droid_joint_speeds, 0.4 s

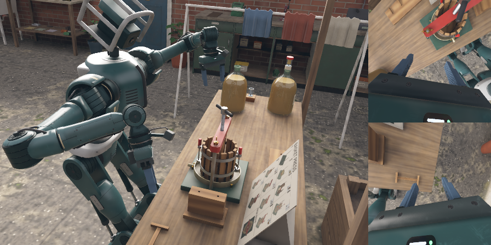R joints 123 95 -107 131 -103 93 9, 363 -417 321, 35 -19 -92, 37 -87 32, 60. L joints 114 63 -82 119 -75 103 13, 386 257 414, 18 -1 -98, -70 -70 -12, 80. Torso joints 351. Base. Camera 643 -1102 913, -24 85 -46, 95 30 5

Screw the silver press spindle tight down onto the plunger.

done
